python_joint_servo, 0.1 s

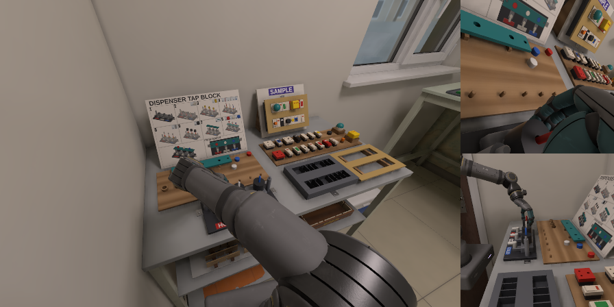R joints 21 -9 52 116 -32 64 88, 399 114 74, 0 0 -100, 71 -70 0, 35, tips 13 16 104, 18 63 105, 3 64 105. Torso joints 413. Camera 24 142 537, 77 -15 -62, -20 -98 0
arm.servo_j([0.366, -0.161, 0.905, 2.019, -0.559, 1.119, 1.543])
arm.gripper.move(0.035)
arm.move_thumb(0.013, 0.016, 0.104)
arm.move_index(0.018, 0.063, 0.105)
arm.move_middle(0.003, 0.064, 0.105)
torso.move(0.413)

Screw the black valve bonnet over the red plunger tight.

arm.servo_j([0.396, -0.036, 1.004, 1.934, -0.647, 1.307, 1.792])
arm.gripper.move(0.020)
arm.move_thumb(0.014, 0.026, 0.102)
arm.move_index(0.018, 0.054, 0.104)
arm.move_middle(0.003, 0.057, 0.104)
